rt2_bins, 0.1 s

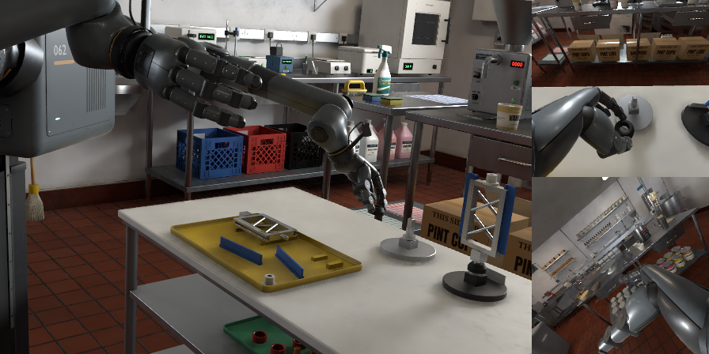R 511 -281 448, 91 32 -27, 32 -95 -4, 96, tips 17 -13 122, 29 106 123, 6 107 125, -18 107 121. L 624 440 116, 41 -33 -85, -31 -93 21, 18, tips 17 -21 123, 25 -67 125, 6 -45 64, -14 -43 57. Base. Camera 730 -1006 528, -24 94 -25, 96 26 7

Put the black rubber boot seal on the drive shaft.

0 128 128 128 128 128 128 0 128 128 128 128 128 128 128 128 128 128 128 128 138 134 130 132 127 142 246 128 128 128 128 128 128 128 128 128 128 128 128 128 128 128
